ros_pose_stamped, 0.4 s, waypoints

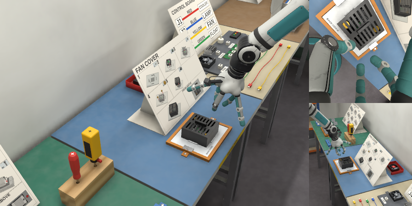R 476 295 176, 27 13 -95, 37 -93 -2, 41, tips 0 -28 147, 113 -37 129, 16 23 147, -17 24 147, -112 -36 130. Base. Camera -206 1064 922, 66 -46 -59, -58 -81 -1
pose: {position: {x: 0.4758, y: 0.2948, z: 0.1758}, orientation: {x: -0.971, y: -0.187, z: -0.147, w: 0.037}}
gripper: {position: 0.0410}
thumb: {thumb_x: 0.0000, thumb_y: -0.0282, thumb_z: 0.1465}
index: {index_x: 0.1126, index_y: -0.0366, index_z: 0.1290}
middle: {middle_x: 0.0165, middle_y: 0.0227, middle_z: 0.1465}
ring: {ring_x: -0.0171, ring_y: 0.0238, ring_z: 0.1468}
little: {little_x: -0.1116, little_y: -0.0360, little_z: 0.1305}
base: {forward: 0.0000, left: 0.0000, turn_left: 0.000}

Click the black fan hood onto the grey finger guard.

pose: {position: {x: 0.4632, y: 0.2863, z: 0.1881}, orientation: {x: -0.971, y: -0.186, z: -0.144, w: 0.036}}
gripper: {position: 0.0411}
thumb: {thumb_x: 0.0000, thumb_y: -0.0278, thumb_z: 0.1460}
index: {index_x: 0.1127, index_y: -0.0365, index_z: 0.1289}
middle: {middle_x: 0.0165, middle_y: 0.0230, middle_z: 0.1466}
ring: {ring_x: -0.0170, ring_y: 0.0234, ring_z: 0.1465}
little: {little_x: -0.1129, little_y: -0.0363, little_z: 0.1296}
base: {forward: 0.0001, left: 0.0000, turn_left: 0.000}
